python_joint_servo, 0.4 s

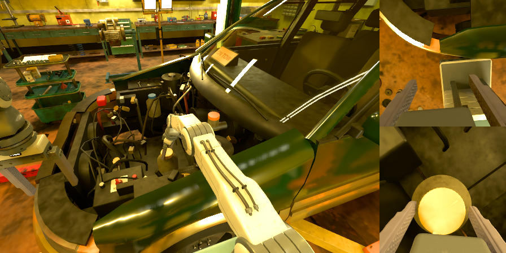R joints -3 83 37 14 50 -55, 920 -101 813, 17 20 -97, 76 -65 0, 80. L joints 7 -4 120 0 64 -7, 568 220 1153, 0 0 -100, 0 -100 0, 80. Torso joints 761. Camera 243 -26 1516, 76 -23 -61, -30 -96 0
right.servo_j([-0.058, 1.455, 0.645, 0.250, 0.873, -0.953])
right.gripper.move(0.080)
left.servo_j([0.122, -0.070, 2.094, 0.000, 1.118, -0.122])
left.gripper.move(0.080)
torso.move(0.761)

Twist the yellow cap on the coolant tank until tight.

right.servo_j([-0.041, 1.539, 0.464, 0.284, 1.013, -1.169])
right.gripper.move(0.033)
